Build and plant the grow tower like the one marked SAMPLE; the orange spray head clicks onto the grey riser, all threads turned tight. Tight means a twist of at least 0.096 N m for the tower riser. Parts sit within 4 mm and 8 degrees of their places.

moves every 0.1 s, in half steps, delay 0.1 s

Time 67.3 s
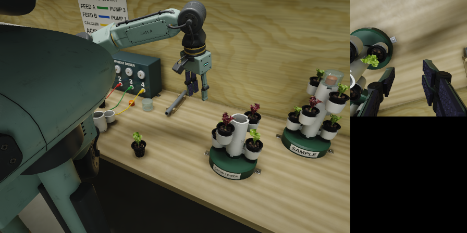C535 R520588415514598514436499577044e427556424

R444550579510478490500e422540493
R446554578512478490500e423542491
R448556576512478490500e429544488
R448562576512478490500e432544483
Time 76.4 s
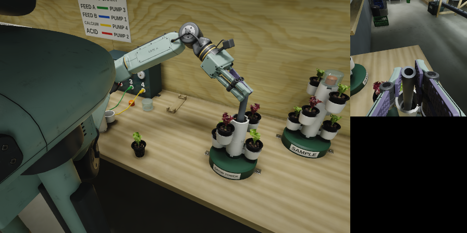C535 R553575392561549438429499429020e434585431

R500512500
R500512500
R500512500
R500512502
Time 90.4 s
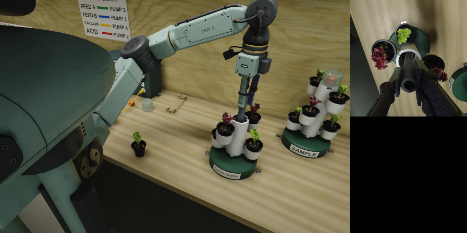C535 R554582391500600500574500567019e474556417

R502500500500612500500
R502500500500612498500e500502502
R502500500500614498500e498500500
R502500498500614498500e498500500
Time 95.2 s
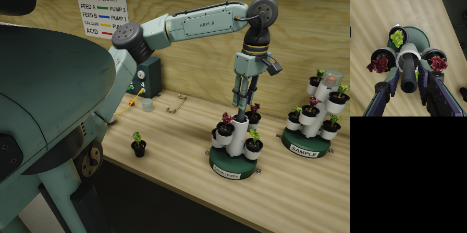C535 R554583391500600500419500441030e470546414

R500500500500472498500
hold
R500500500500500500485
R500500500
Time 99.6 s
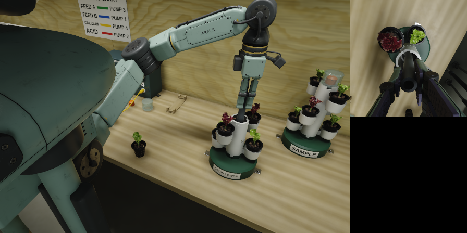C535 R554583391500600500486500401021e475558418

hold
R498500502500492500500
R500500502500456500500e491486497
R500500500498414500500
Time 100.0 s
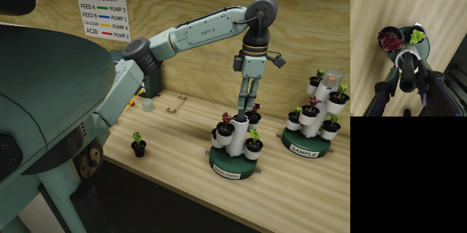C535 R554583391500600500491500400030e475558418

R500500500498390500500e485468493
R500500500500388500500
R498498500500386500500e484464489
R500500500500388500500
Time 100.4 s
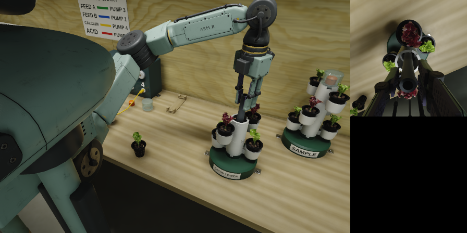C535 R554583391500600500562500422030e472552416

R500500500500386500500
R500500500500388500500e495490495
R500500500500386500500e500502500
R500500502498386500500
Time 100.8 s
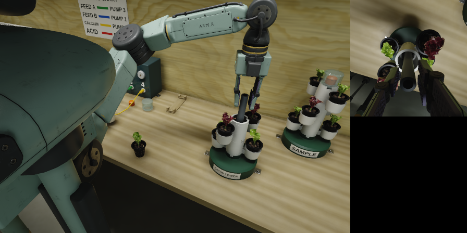C535 R554583391500600500600500491030e470547414

R500500500498384500500e502502502
R498500500500386500500e500502502
R500500500500388500500e502504502
R500500500500388500500e502500500
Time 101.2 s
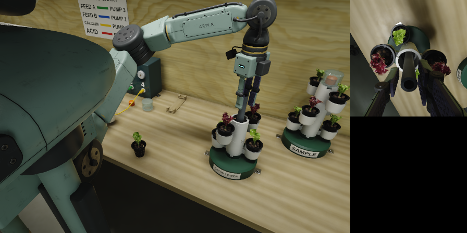C535 R554583391500600500574500568030e470548415

R500500500500388500500
R500500500500386500500e500496498
R500500500500386500500
R500500500498386500500e504506501
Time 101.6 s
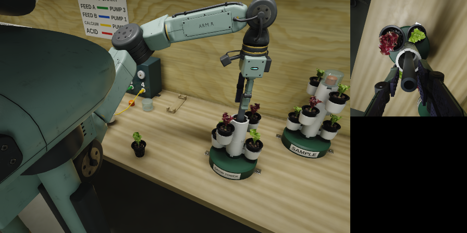C535 R554583391500600500502500600030e470547414

R500500500498384500500
R500500500500386500500e502504502
R500500500500386502500
R500500500500388500500e503506504
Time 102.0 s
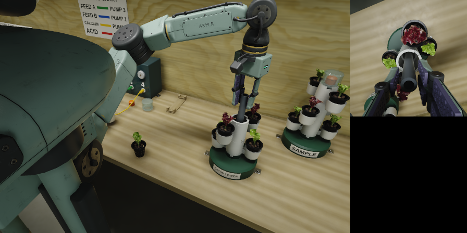C535 R554583391500600500429500570030e470547414

R500500500500386500500
R500500500500386500500e500506502
R500500500500386500500
R500500500500388500500e500506502
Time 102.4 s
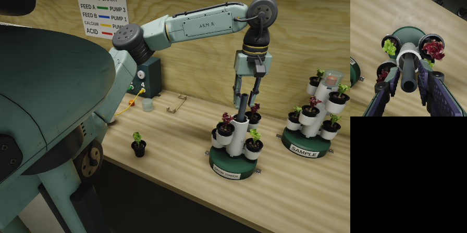C535 R554583391500600500400500496030e470547414

R500500500500386500500
R500500500500392500500
R500500500500432500500
hold
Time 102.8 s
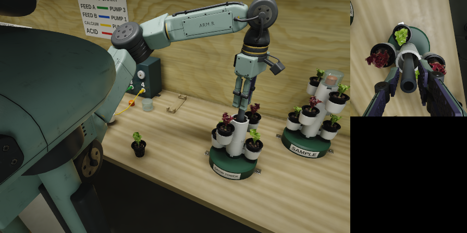C535 R554583391500600500431500428030e470546414

R500500500500496500500
R500500500500500500470
hold
R500500500
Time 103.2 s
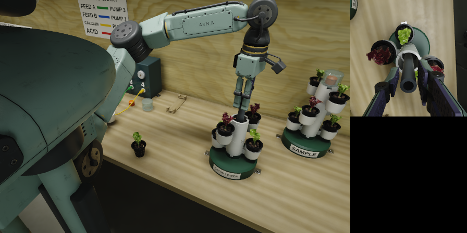C535 R554583391500600500435500424028e469545413

hold
hold
hold
R500500500500506500500
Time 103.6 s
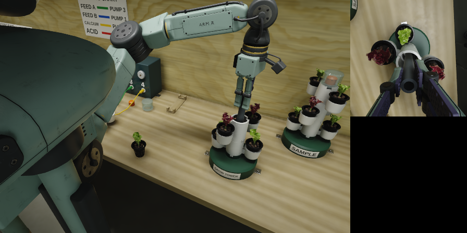C535 R554583391500600500435500424019e469545413

R500500500500540500500
R498500500500576500500e508520511
R500500500500594500500
R500500500500598500500
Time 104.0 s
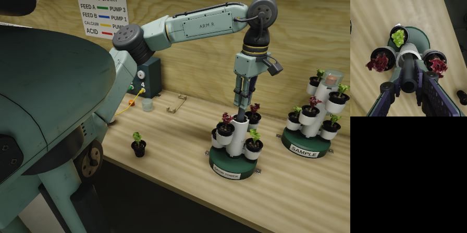C535 R554583391500600500412500452018e470548414

R500500500500600500500e512528510
R500500500500598500500
R500500500500598500500
R500500500500600500500e511526506
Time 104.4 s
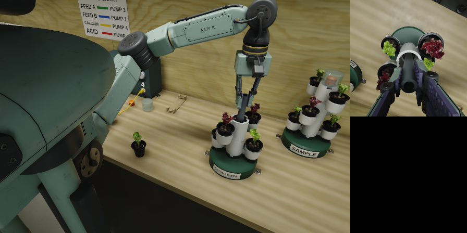C535 R554583391500600500402500521018e473553416

R500500500500598500500e505514503
R500500500500600500500e498498500
R500500500500598500500e500500500
R500500500500598500500e504508501
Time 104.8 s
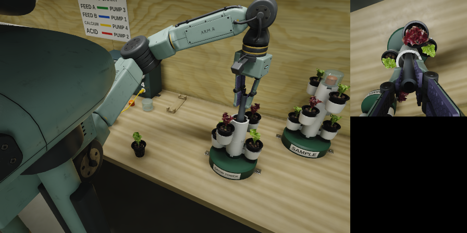C535 R554583391500600500439500579018e474556417

R502500500500582500500e500498498
R502500500500566500500e495488497
R500500500500558500500
R500500500500558500500
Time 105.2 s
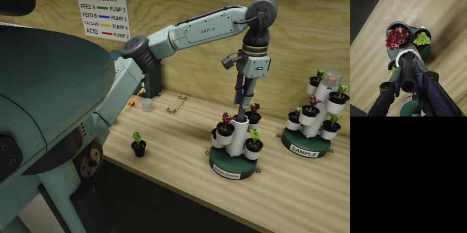C535 R554583391500600500490500599019e474556417

R500500500500556500500e502506502
R500500500500552500500e493486497
R500500500500534500500
hold
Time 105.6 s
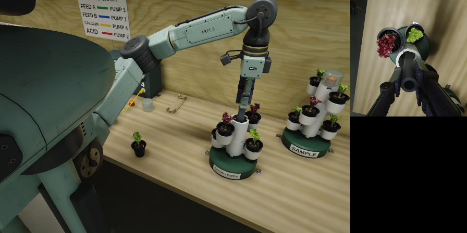C535 R554583391500600500527500596019e474556417

hold
R500500500500502500517
hold
hold
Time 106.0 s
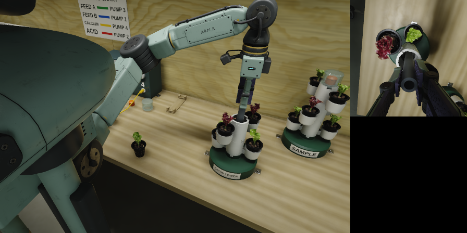C535 R554583391500600500530500595022e474556417

hold
hold
hold
R500496500
R498476500
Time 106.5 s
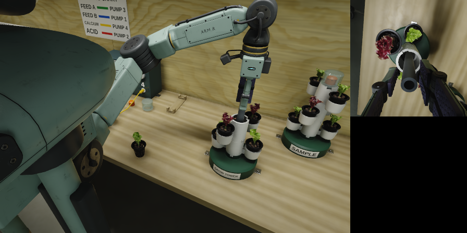C535 R554583391500600500530500595036e474556417

R490456504498496500500e492472489
R460458513498488502500
R427476525499480504500
R406502534497474507500
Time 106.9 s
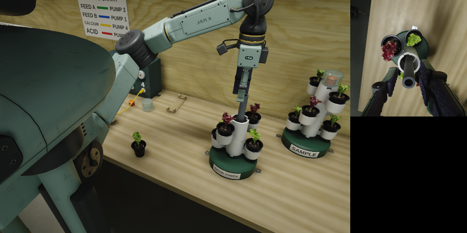C535 R548576393499600500524501597036e471552416

R401522535495472509500e410512532
R400532533495470509500e403516529
R398534534497470509500e402518523
R397534536497472509500e399514513
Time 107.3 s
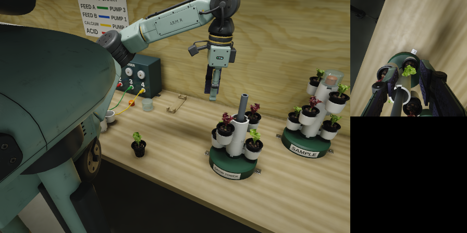C535 R528580400495600497504503600036e453554423

R395534536495472509500e386496499
R399532536495470509500e389494491
R400532533495470509500e397506489
R399534536495470509500e401520489
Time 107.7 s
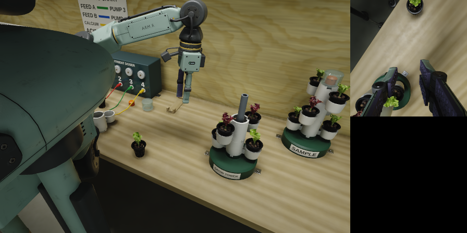C535 R507587408490599493483505598036e430554424

R399532536495472509540e404518482
R400532533497472509540e401496464
R398532534497472509540e403490456
R399532536497472509539e409504457
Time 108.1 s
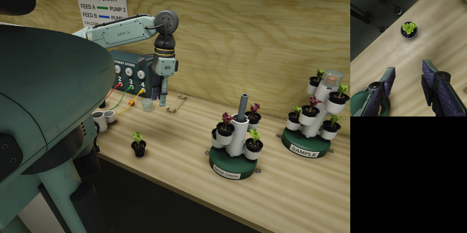C535 R486594415487598488463506593047e409557420

R399532536495472509500e418518461
R399534536495470509500e422504450
R400532533497472509500e429488441
R400530533497472509500e436496446
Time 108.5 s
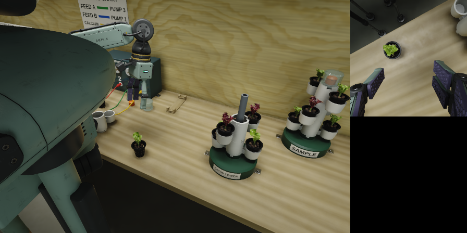C535 R465601423485597482444507582081e391558410

R399532536497472509500e441512453
R399534536497470509500e448518458
R399532536497472509500e454512457
R401530535497472509500e465486451
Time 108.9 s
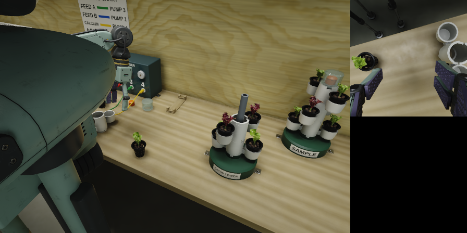C535 R444608430484596476427505569082e378560400

R402532533497472509500e472482454
R410528532499474508500e478496467
R425524525499480506500e482508479
R447518519499486506500
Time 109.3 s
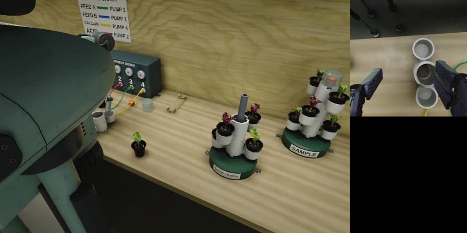C535 R424614437484594471415502553082e371559391

R466510512501490504500
R485504507
R494502503500498502500
hold
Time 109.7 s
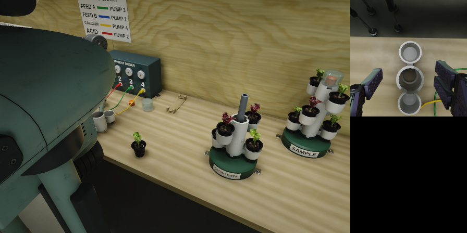C535 R417616440484594470412500548082e369560389

hold
R503516506500502500500
R504534513
R505552515500502500500
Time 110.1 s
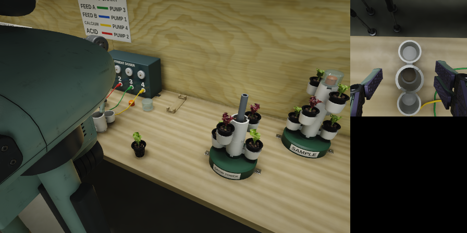C535 R418618441483594470412500548082e369561390

R504558513
R503550508e500522512
R503538504e501512508
R500520502
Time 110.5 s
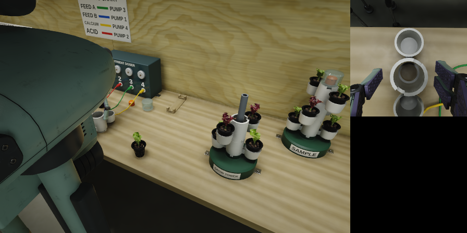C535 R419629443483594470413500549082e369567393

R500508500
hold
R500498500500500500467
R500500500
hold
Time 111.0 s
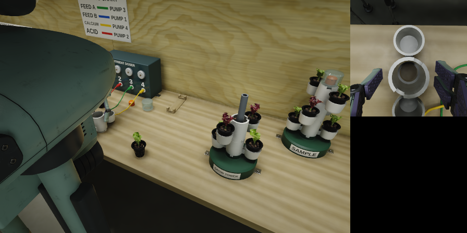C535 R419631443483594470413500549082e369567394

hold
hold
hold
hold
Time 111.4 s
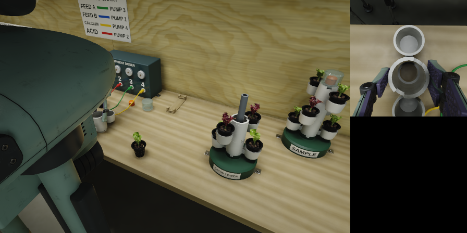C535 R419631443483594470413500549057e369567394

hold
R500500500500500500492
hold
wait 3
R502474500
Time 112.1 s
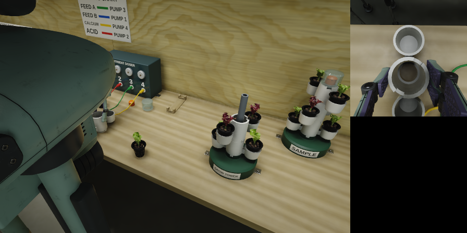C535 R419631443483594470413500549056e369567394

R510448496
R532430486500496500500
R561426477500494500500e524456508
R584432471500492500500e533454517
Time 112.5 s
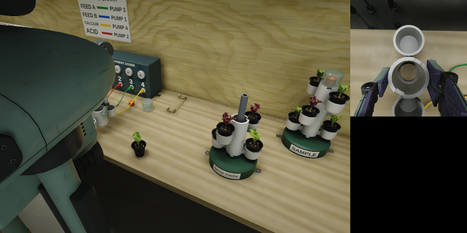C535 R423620441484594470412500547056e370564393

R596442465500490500500e538458522
R595452463498488498500e541464523
R597450463498488498500e545464525
R601450464500488498500e547470528
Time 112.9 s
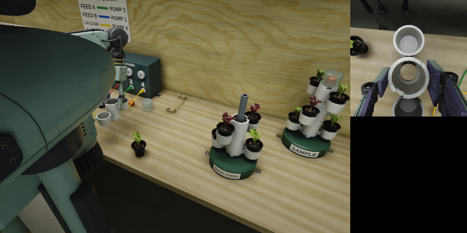C535 R442608434486594469409500541056e378554397

R601450464500490500500e547490539
R599450465500490498500e550498542
R597450465500488498500e553506546
R597450463498488498500e560500544
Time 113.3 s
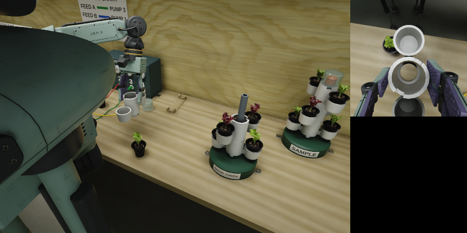C535 R463597426488594468406500534056e388551404

R597452463498490500500e567504547
R597452465500490500500e572496540
R599450465500488498500e578500539
R597450463500488498500e580494531
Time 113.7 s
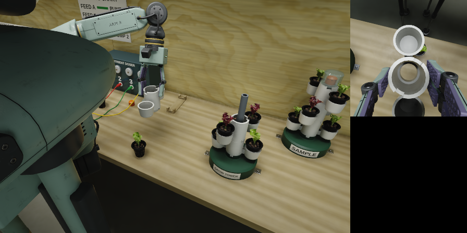C535 R484587418490594467404499526056e403550414

R597450465500490498500e587500532
R597450465500490500500e592494525
R599450463500490500500e597498522
R599450463500488500500e598494514
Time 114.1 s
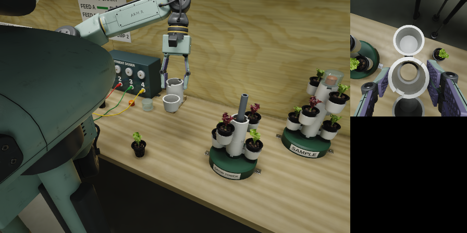C535 R504577411493594466402499519056e421549420

R599450463500488498500e603498509
R599450463500488498500e601488497
R599452465500490498500e601480485
R597450465502490500500e606486480
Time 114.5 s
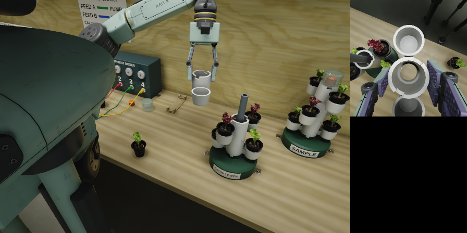C535 R524566402496594466401500511056e443548421

R597452465502488500500e607488473
R599454463500488498500e601482462
R592464466500490498500e587476453
R573484473502492498500e565484463
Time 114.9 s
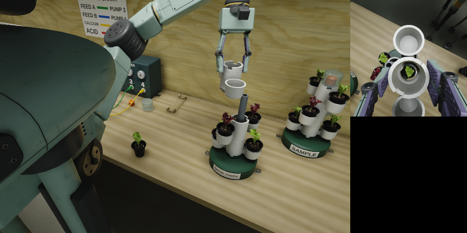C535 R545556395498594465400499503056e465544415

R548504484502494498500e535496482
R524510496
hold
hold
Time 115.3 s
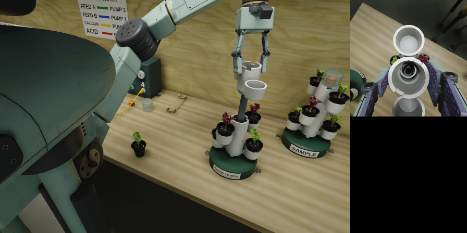C535 R554556391500594466400500500056e475543409

hold
R500516500
R500536500
R500552500
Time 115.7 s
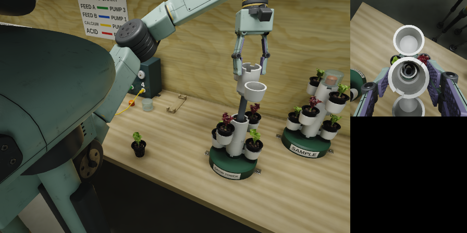C535 R554558391500594466400500500056e474543410

R498560500
R500564500e484526523
R500562500e483522519
R500550500
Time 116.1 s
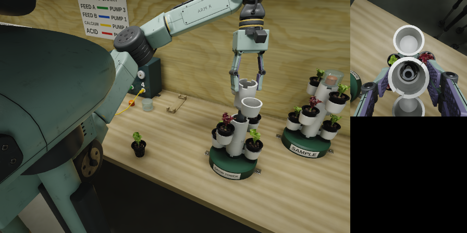C535 R554571391500594466400500500056e471549415

R498536502
R500518500
hold
hold
